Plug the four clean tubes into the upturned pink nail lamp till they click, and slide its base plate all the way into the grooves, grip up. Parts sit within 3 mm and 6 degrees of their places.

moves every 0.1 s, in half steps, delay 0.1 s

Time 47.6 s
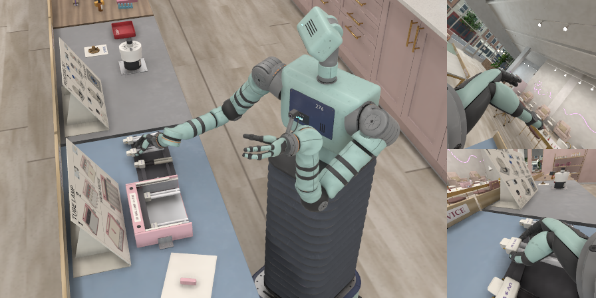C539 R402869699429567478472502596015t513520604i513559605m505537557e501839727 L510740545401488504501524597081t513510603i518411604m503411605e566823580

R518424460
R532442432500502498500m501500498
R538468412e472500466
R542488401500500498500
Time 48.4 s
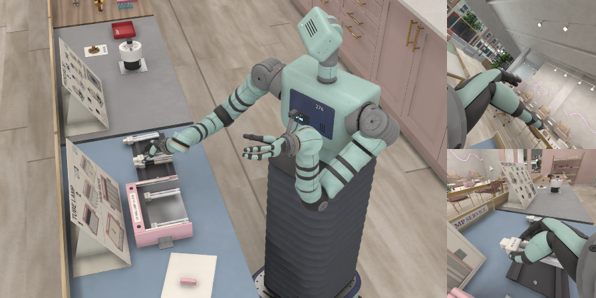C539 R415854667431569479473502596016t513520604i513559605m506538553e493839715 L510740545401488504501524597081t513510603i518411604m503411605e566823580

R544496399501500496500
R544496399501500496500e489500420
R544496401501500496500e497502415
R544494403e515506407
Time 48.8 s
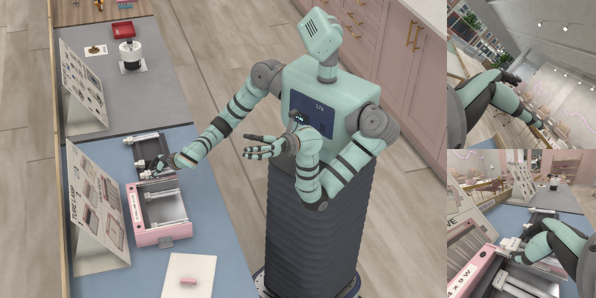C539 R424855645432571480473502596016t513520604i513559605m506538553e490840698 L510740545401488504501524597081t513510603i518411604m503411605e566823580

R546494401500498498500
R546496401501498496500
R543504405501500496500
R538512412
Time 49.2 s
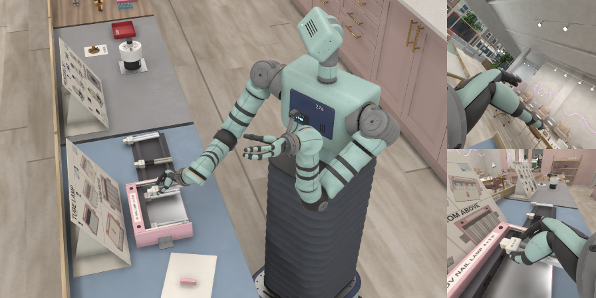C539 R434855623434573480473502596016t513520604i513559605m506538553e494840678 L510740545401488504501524597081t513510603i518411604m503411605e566823580

R524534441
R510554471
R501556492
R498546500498500498500e498498498
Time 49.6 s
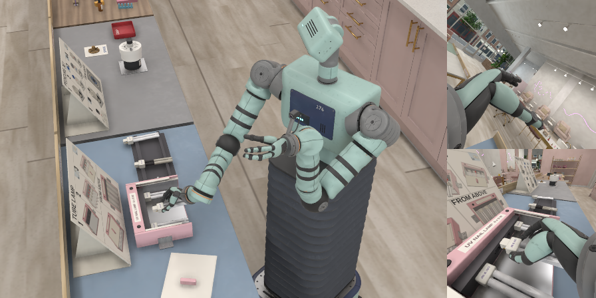C539 R438864611434573481473502596016t513520604i513559605m506538553e497838666 L510740545401488504501524597081t513510603i518411604m503411605e566823580

R500524502
hold
R502498502
hold
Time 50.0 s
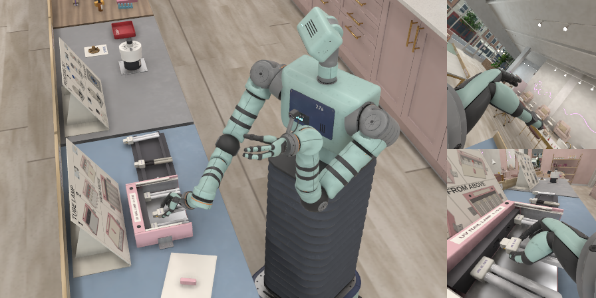C539 R437869611435573480474502596016t513520604i513559605m506538553e496837666 L510740545401488504501524597081t513510603i518411604m503411605e566823580

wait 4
R502496502
hold
hold
R498500500499500504500
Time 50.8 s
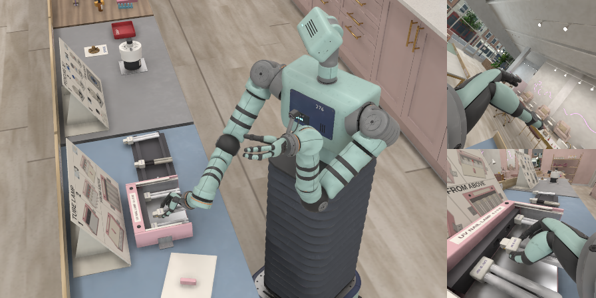C539 R437869611435573480473503596016t513520604i513559605m506538553e496838666 L510740545401488504501524597081t513510603i518411604m503411605e566823580

R494506499499500508500
R494508499497500510500
R494508499497500508500
R492504499499500506500
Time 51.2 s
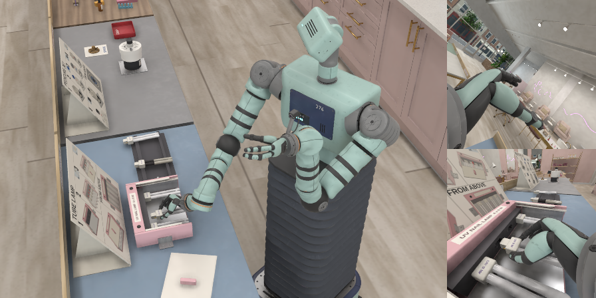C539 R436871611431569479473503596016t513520604i513559605m506538553e497838666 L510740545401488504501524597081t513510603i518411604m503411605e566823580

R490500499
R490498499
R490496499
hold
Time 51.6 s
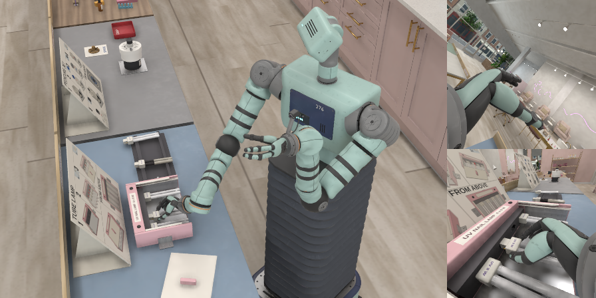C539 R433872610430568479473502596016t513520604i513559605m506538553e497837665 L510740545401488504501524597081t513510603i518411604m503411605e566823580

R500496500
hold
hold
R496496499t502519494i502481494
R490496499t504532487i505469487
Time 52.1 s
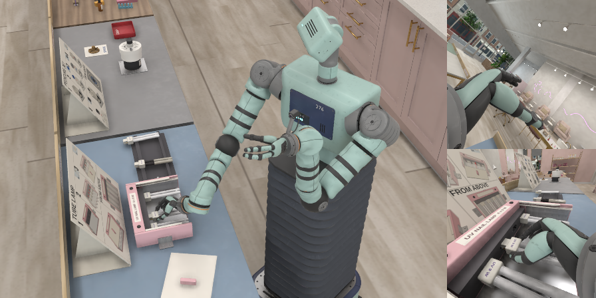C539 R432872610430568479474502596016t513520604i513559605m506538553e496836664 L510740545401488504501524597081t513510603i518411604m503411605e566823580

R488496498t505538481i506463481
R490496499t505538481
R488498498t505539480i508462480
R486500498
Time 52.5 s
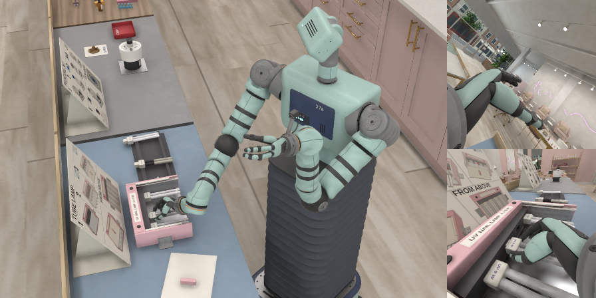C539 R430872609430568479473502596014t513521604i513559605m506538553e495835663 L510740545401488504501524597081t513510603i518411604m503411605e566823580

R482500498
R478504497
R478504497
hold
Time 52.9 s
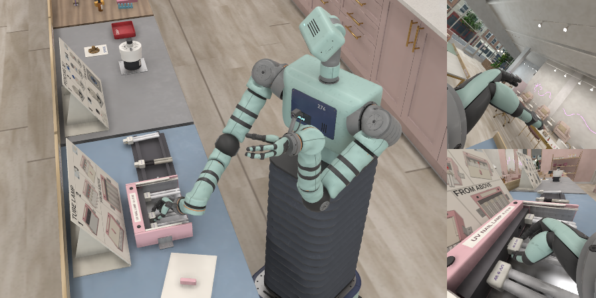C539 R429872609430568479474502596014t510522604i512560605m506538553e495833661 L512739546401487504501524597081t513510603i518411604m503411605e566823580

hold
R478502497t509540479i509458477
R478502495t509541476i509456474
R478502495t510541476
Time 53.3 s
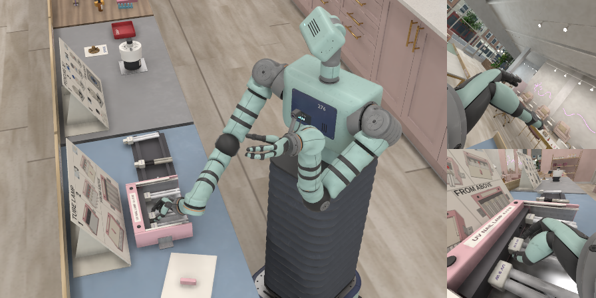C539 R428872609430568479474502597013t508523603i512561605m506538553e495833660 L512739545401487504501524597081t513510603i518411604m503411605e566823580

R476504497
hold
hold
hold
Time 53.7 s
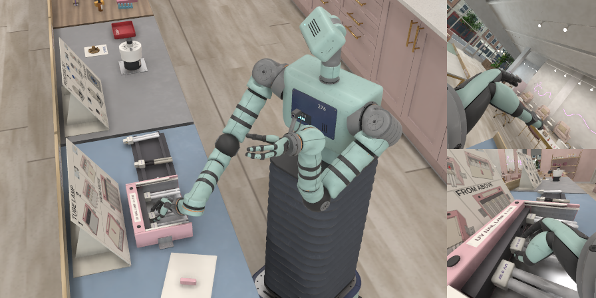C539 R428872608430568479474503597012t506526602i512563605m506538553e495832659 L512739545401487504501524597081t513510603i518411604m503411605e566823580

R490502503
R497500506
R501498506
R505496507
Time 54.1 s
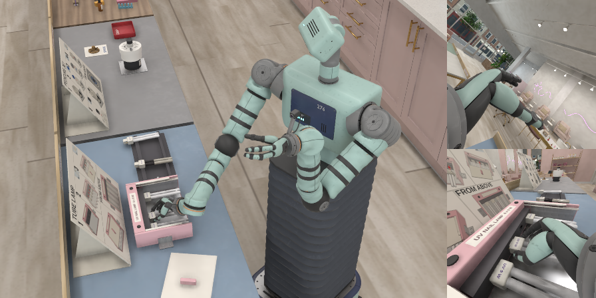C539 R429872608430568479474502596012t508525602i512563605m506538553e495834661 L510740545401488504501524597081t513510603i518411604m503411605e566823580

R505496507
hold
hold
hold
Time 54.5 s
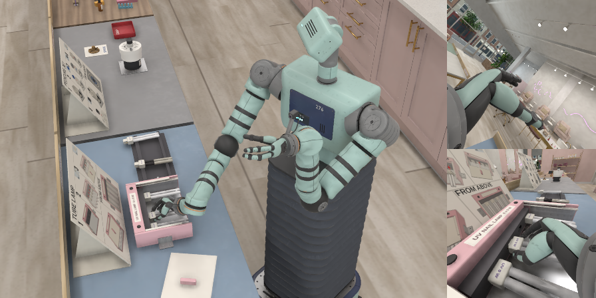C539 R429872608430568479473502596012t509525603i513563605m506538553e495834661 L510740545401488504501524597081t513510603i518411604m503411605e566823580

hold
hold
Rt504522492i503473492
Rt500501500i500499500
Rt500499500i500502500
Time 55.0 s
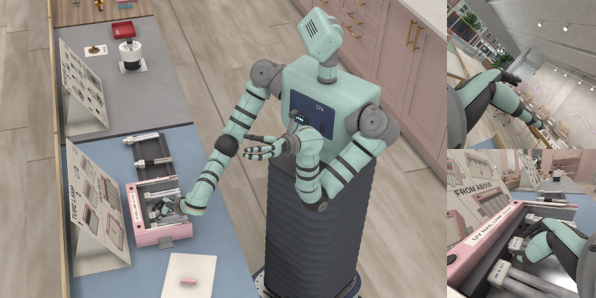C539 R429872609430568479473502596014t509524603i513562605m506538553e495835662 L510740545401488504501524597081t513510603i518411604m503411605e566823580

Ri500503500
Rt500500499i500502500
Rt500499499i500503500
Rt502492500i500504500m500499503
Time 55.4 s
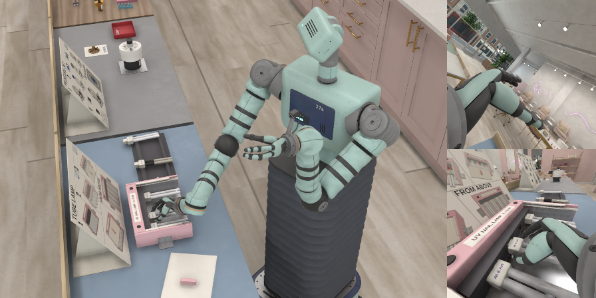C539 R429872609430568479473502596018t509521603i513565605m506538553e495835662 L510740545401488504501524597081t513510603i518411604m503411605e566823580

Rt503491501i500502500m500500505
R504496503500502500500t504493501i500499500m500500505
R508496503502502498500t502497501i500497500m500500505
R510496503503502496500t501500501m500499504
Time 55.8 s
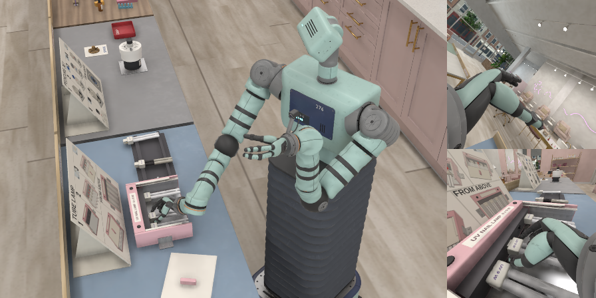C539 R429872609430568480474502597026t512513604i513567605m506538558e495834662 L510740545401488504501524597081t513510603i518411604m503411605e566823580

R512498504505502495500m500499503
R512498504505502495500m500500502
R510498503505502497500
R510498503505502497500
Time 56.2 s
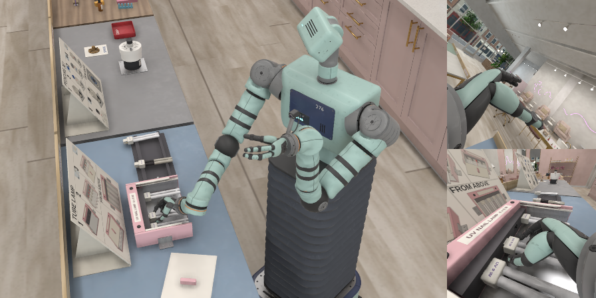C539 R431872610432572483476500597025t512513604i513565605m506537562e496834661 L510740545401488504501524597081t513510603i518411604m503411605e566823580

R511498506503502496500
R510498503503502496500
hold
hold
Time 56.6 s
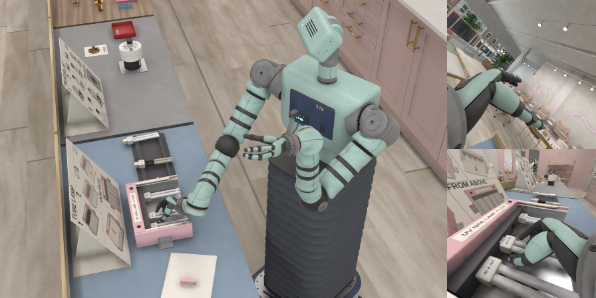C539 R433873610434574486477498597025t512514604i513565605m506537562e496834661 L510740545401488504501524597081t513510603i518411604m503411605e566823580

R502496502
hold
Rt500505500i500496500
hold
Rt500505500i500496500
Rt500504500i500496500
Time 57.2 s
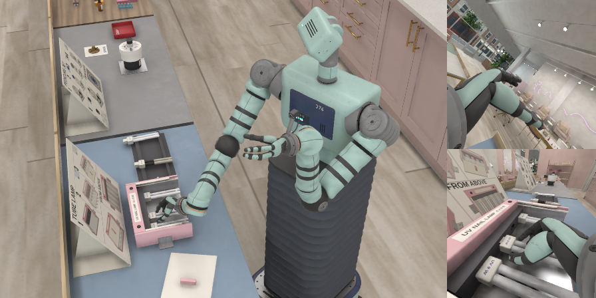C539 R433873610434574486477498597019t512517604i513562605m506537562e496834660 L510740545401488504501524597081t513510603i518411604m503411605e566823580

Rt500504500i500496500
Rt500504500i500496500
Rt500504500i500496500
Rt500502500i500501500
Rt501506499i501494499
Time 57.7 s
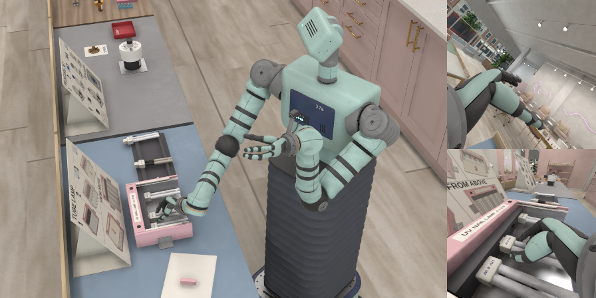C539 R433873610434574486477498597013t513521605i513558605m506537562e496834660 L510740545401488504501524597081t513510603i518411604m503411605e566823580

Rt501513496i502487496m500500497
Rt502518494i503481494
hold
R504496503t501518494i502482494m500500497
R508494503
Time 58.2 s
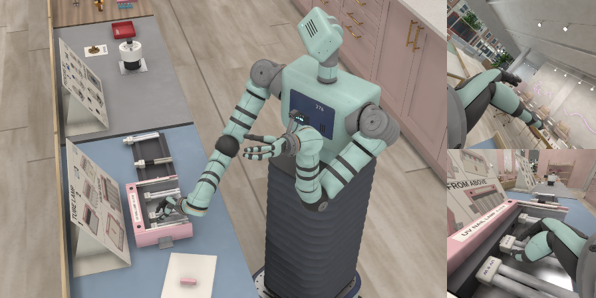C539 R433873610434574486477498597010t513524604i514557605m506537559e496834660 L510740545401488504501524597081t513510603i518411604m503411605e566823580

Rm500500497
R498496500
R490498499t502517494m500500498
R484500496
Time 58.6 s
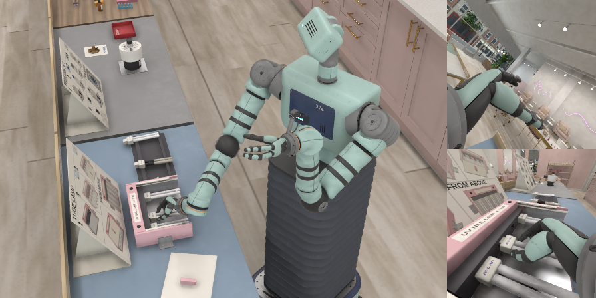C539 R433873610434574486477498597010t512524604i513556605m506537556e496834661 L510740545401488504501524597081t513510603i518411604m503411605e566823580

R480500495m500500498
R476502497
R476504497
Rt505517495m500501499
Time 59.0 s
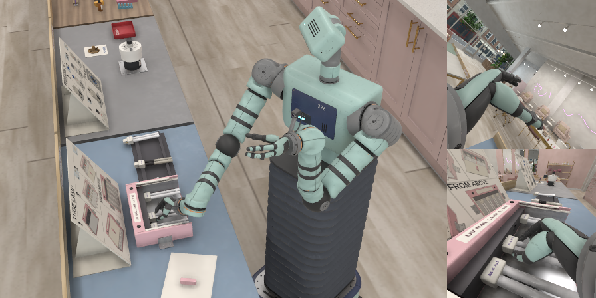C539 R431873610434574486478498597010t509525603i512557605m506537554e495832658 L512739546401487504501524597081t513510603i518411604m503411605e566823580

hold
hold
hold
R478504499
hold
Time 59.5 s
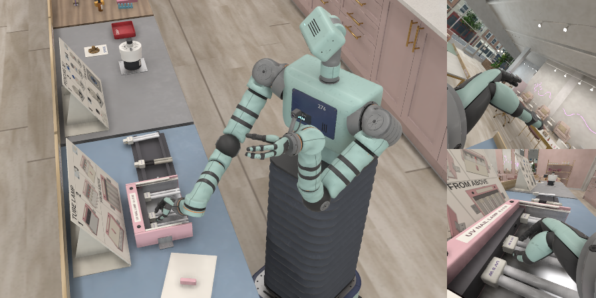C539 R431873609434574486478498597010t509525603i512558605m506538553e495832657 L512739546401487504501524597081t513510603i518411604m503411605e566823580

hold
R478504497
R476502495
R475504495
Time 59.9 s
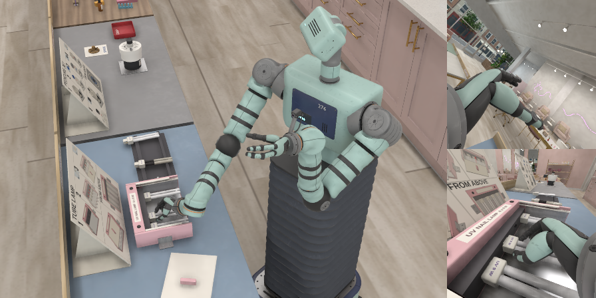C539 R431873609434574486478498598010t509526603i512558605m506538553e495832657 L512739546401487504501524597081t513510603i518411604m503411605e566823580

R474506496
hold
hold
hold
R484504500
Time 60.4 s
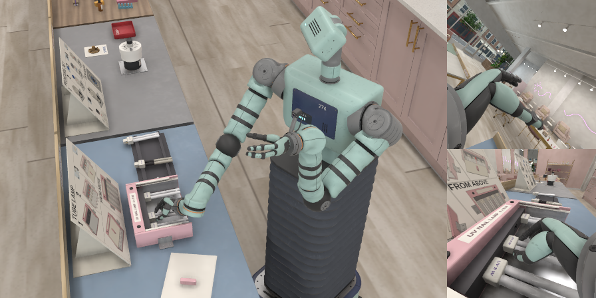C539 R431872609434574487478498598010t509526603i512559605m506538553e495831656 L512739546401487504501524597081t513510603i518411604m503411605e566823580

R494502501e494504511
R499500504
R505496505
R506496503
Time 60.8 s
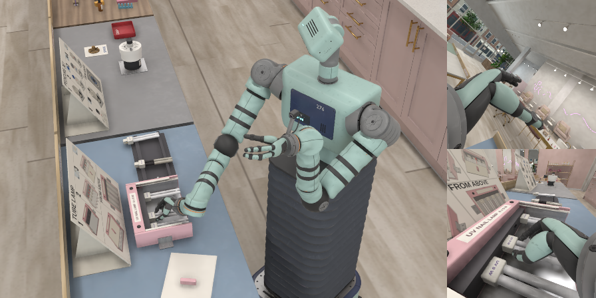C539 R432872609434574486477498597010t510525603i512558605m506538553e495832659 L510740545401488504501524597081t513510603i518411604m503411605e566823580

hold
hold
hold
hold
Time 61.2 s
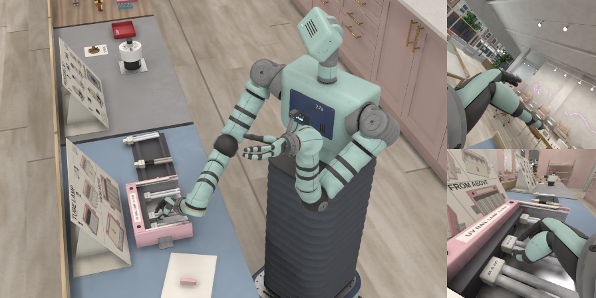C539 R432872609434574486477498597010t511525604i513558605m506538553e495833659 L510740545401488504501524597081t513510603i518411604m503411605e566823580

hold
Rt501509498i501490498
Rt499500500i500499500
Rt500499500i500501500
Rt500499500i500501500
Rt500498500i500502500
Rt500497500i500502500
Rt500496500i500504500
Ri500503500
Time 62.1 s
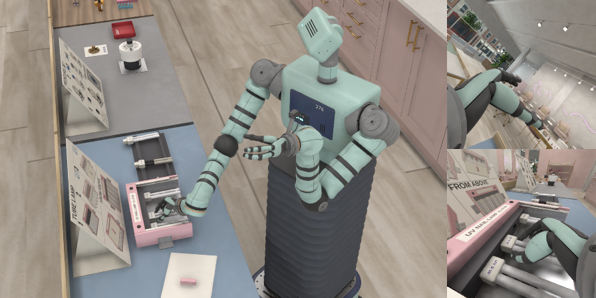C539 R432872609434574486477498597016t511521604i512561605m506538553e495833660 L510740545401488504501524597081t513510603i518411604m503411605e566823580

Rt501496500i500501500m500499504
Ri500499500m500500505
R506486503t501497501m500500505
R511466506m499500505
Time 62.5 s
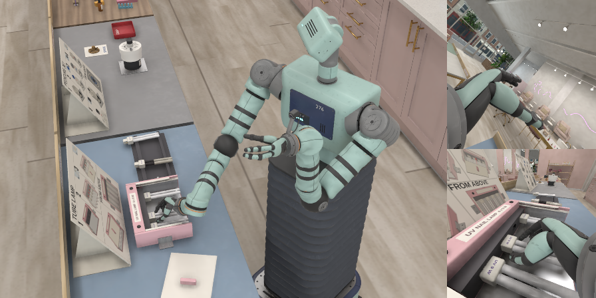C539 R432872609434574486477498597020t512517604i512563605m506538557e495833660 L510740545401488504501524597081t513510603i518411604m503411605e566823580

R517442508
R520418513m500499503
R511424536500500502500
R494452570e519536551
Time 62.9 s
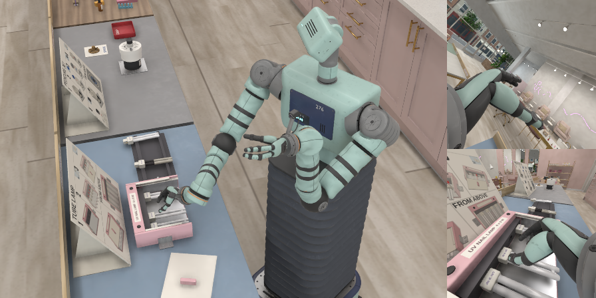C539 R435859612434573485477498597021t512516605i512563605m505537561e493834663 L510740545401488504501524597081t513510603i518411604m503411605e566823580

R479476598499500504500m500500501e540550560
R471492609499500504500e533542571
R469498611499500504500e509526584
R469500609499500506500e493514594
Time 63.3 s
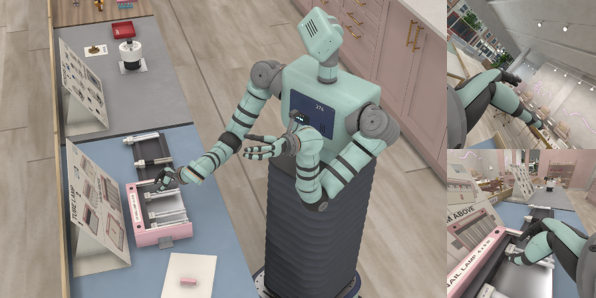C539 R431855632433572484476499597021t512516605i512563605m505537562e498843677 L510739545401488504501524597081t513510603i518411604m503411605e566823580

R469500607e491506596
R469500607499498504500
R470498605499498504500
R472498605499500504500
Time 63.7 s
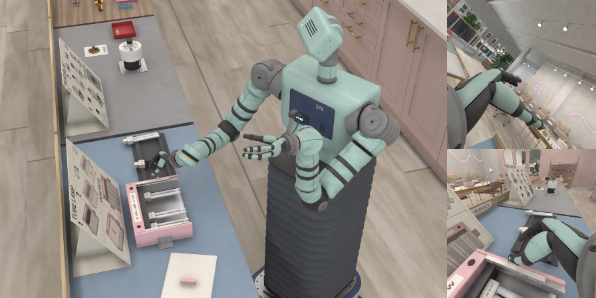C539 R423855656431570482474499597021t512516605i512563605m505537562e497844699 L510740545401488504501524597081t513510603i518411604m503411605e566823580

R471498607499500504500
R471498607
R472498605499498504500
R472498605
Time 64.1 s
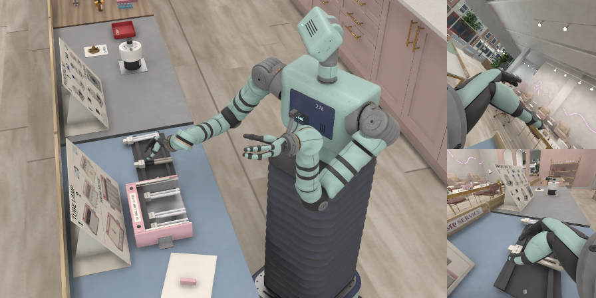C539 R416855679430568481474499596021t512516605i512563605m505537562e500842718 L510740546401488504501524597081t513510603i518411604m503411605e566823580

R472496605499500504500
R472496605499500504500
R472498605499498504500
R472498605497498504500
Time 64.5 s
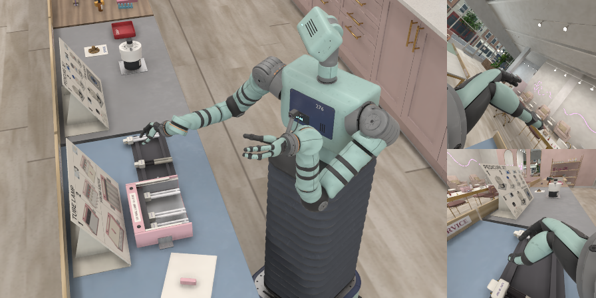C539 R409856702428567480472500596021t512516605i512563605m505537562e505838732 L510740546401488504501524597081t513510603i518411604m503411605e566823580

R472504601497500504500
R475518595499500504500
R482530572
R493540537
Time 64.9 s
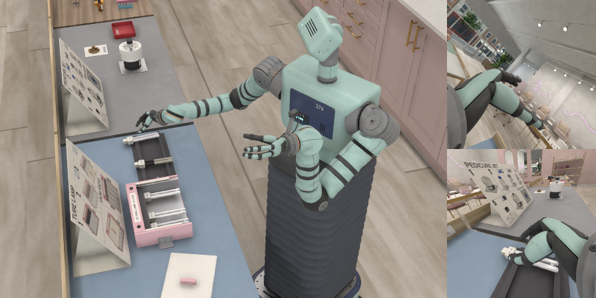C539 R402860725427565478471501596021t512516605i512563605m505537562e510835741 L510740546401488504501524597081t513510603i518411604m503411605e566823580

R500536512
R502516500
R502500498
hold
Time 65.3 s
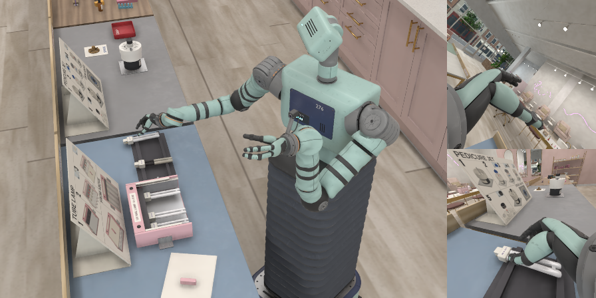C539 R402865727427565478472500596021t512516605i512563605m505537562e510836739 L510740545401488504501524597081t513510603i518411604m503411605e566823580

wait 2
R490510497t500498500i500502500
R477522491500502502500
R473528490500504502500
R477530491t501499500
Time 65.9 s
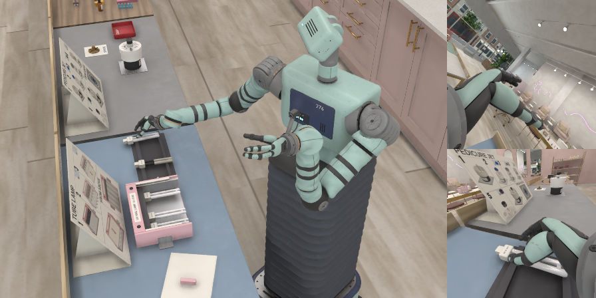C539 R398869726426564479473500596023t512515605i512564605m505537562e507838734 L510740546401488504501524597081t513510603i518411604m503411605e566823580

R483526494
R490520497
R498510500
R502500500500502500500
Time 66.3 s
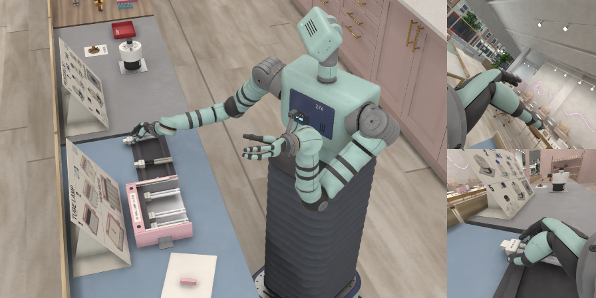C539 R394874725426564479473500596024t513514605i512565605m505537562e504839731 L510740545401488504501524597081t513510603i518411604m503411605e566823580

hold
hold
Rt500504500i500497500
Rt500506500i500495500
Rt500506500i500495500
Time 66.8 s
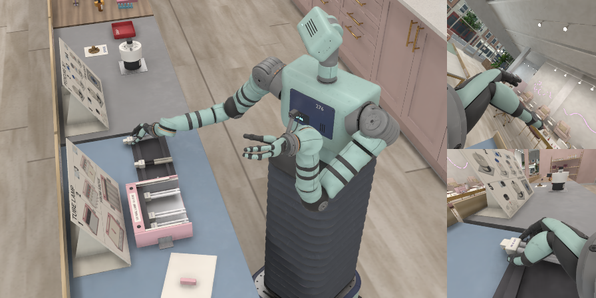C539 R394875725426564480474500597023t513515605i512564605m505537562e504839730 L510740545401488504501524597081t513510603i518411604m503411605e566823580

Rt500506500i500495500
Rt500501500i500498500
Rt500507498i501492498m500500499
Rt501513496i502486496m500500497
Rt501512497i502488497
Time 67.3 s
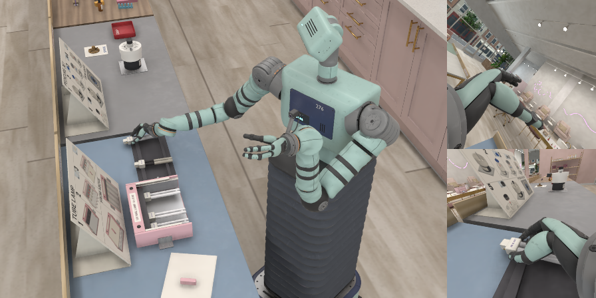C539 R394875725426564480474500597017t513519605i512560605m505537562e504839730 L510740545401488504501524597081t513510603i518411604m503411605e566823580

R502494500t501507498i501494499m500500497
R502478500m500500497
R504456501
R505430497m500500497
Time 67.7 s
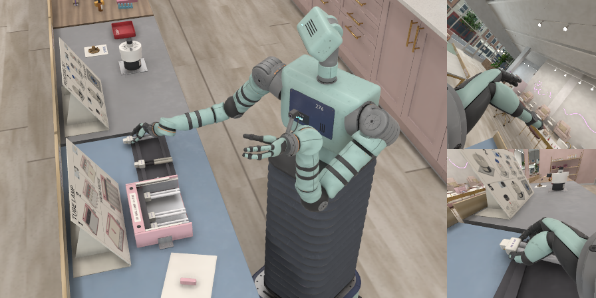C539 R394873725426564480474500597016t513519604i513560605m505537558e504838731 L510740545401488504501524597081t513510603i518411604m503411605e566823580

R508414489
R518422460t500508499i500493499m500500497
R530442429500500498500t501510498i501491498
R539468408t500511498i501489498
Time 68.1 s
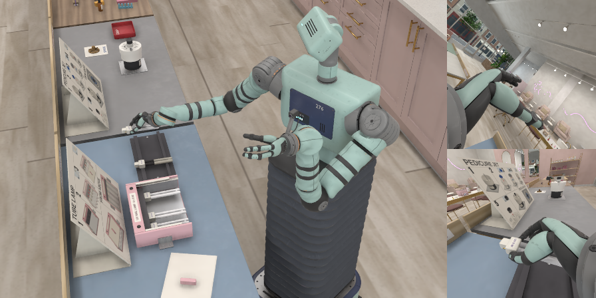C539 R396858721426564480474500597016t513519604i513560605m506537555e503835736 L510739546401488504501524597081t513510603i518411604m503411605e566823580

R542488401500500498500t501513497i502487497m500501499
R542496397501500496500t501514497i502486497m500501499
R542496397t501516496i502484496m500501499
R544498397500500498500
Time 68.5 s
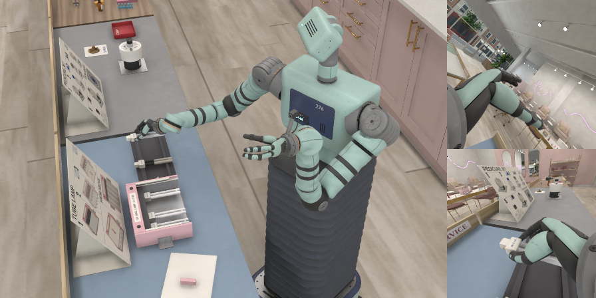C539 R404854700427566481474500597016t513520604i513559605m505537553e501838730 L510740545401488504501524597081t513510603i518411604m503411605e566823580

R544496397500500498500e481512449
R544496397501500496500
R542496399
R542496399
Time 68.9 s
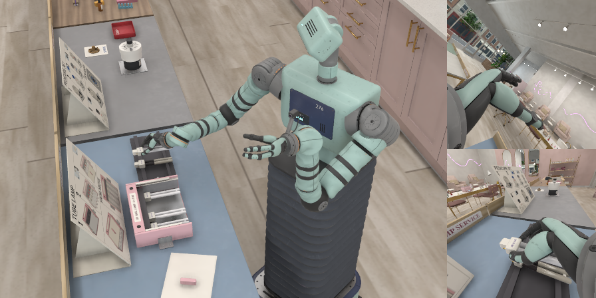C539 R414854678428567481475500597016t513520604i513559605m505538553e497841718 L510740546401488504501524597081t513510603i518411604m503411605e566823580

R544496399501500496500t502514496i502486496
R544496399t501509498i501491498
R544496399t501506499i501494499
R544496399501498496500
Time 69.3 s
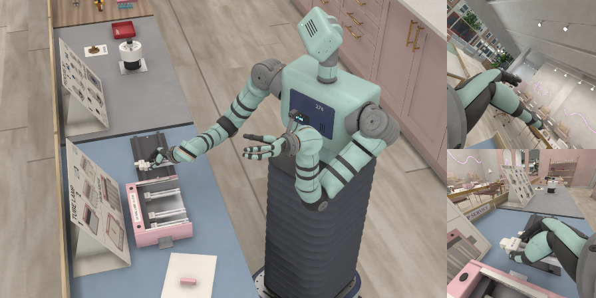C539 R422854656430569482475500597016t513520604i513559605m505538553e496844702 L510740545401488504501524597081t513510603i518411604m503411605e566823580

R544496401e508498412
R542502403498500498500t500507499e507492416
R536512410498500498500e508490424
R524534441e502492454
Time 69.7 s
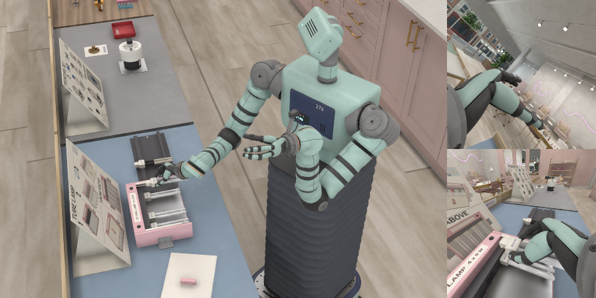C539 R431855633431570482475501597017t513519604i513560605m505538553e498844683 L510740545401488504501524597081t513510603i518411604m503411605e566823580

R510554471t501509498i501491498e496494483
R499556490t501510498i501490498e494496497
R498546500t501512497i501488497e496498499
R499526504t501514497i501487497
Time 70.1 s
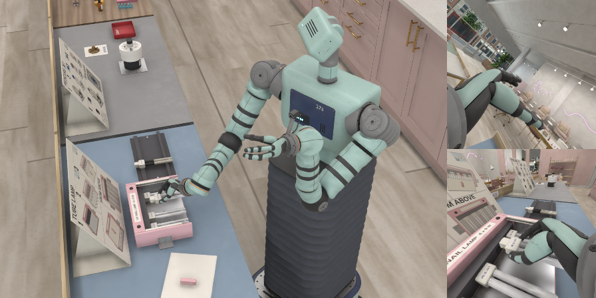C539 R434867624431571482475501597016t513520604i513560605m505538553e498842677 L510740545401488504501524597081t513510603i518411604m503411605e566823580

R502506502t501512497i501488497
Rt500506499i501494499
hold
hold
